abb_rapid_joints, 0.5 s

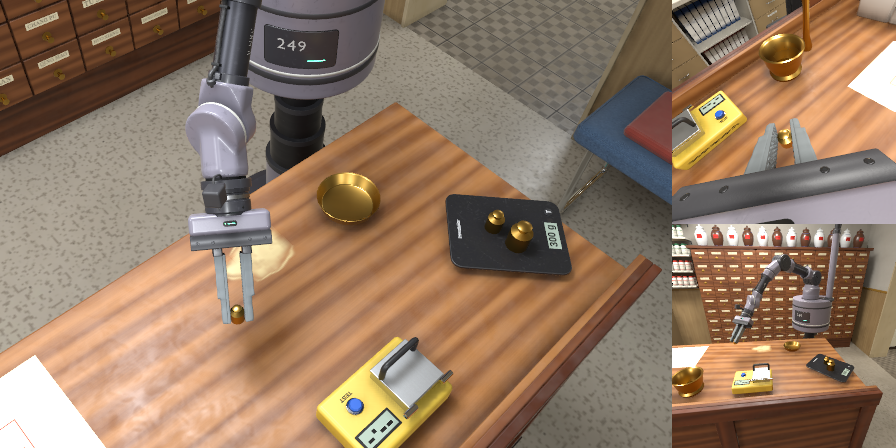R joints 10 66 74 104 18 51, 771 -62 997, 72 14 -68, 19 -98 1, 20. Torso joints 287. Camera 1257 14 1835, -62 6 -79, -1 100 8
MoveAbsJ [10.1,66.3,73.6,103.6,18.5,51.4], vmax, fine, tool0;
g_MoveTo 19.7;
Set_torso [286.6];

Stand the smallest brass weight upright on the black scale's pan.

MoveAbsJ [4.2,54.1,95.4,116.6,26.7,28.6], vmax, fine, tool0;
g_MoveTo 10.0;
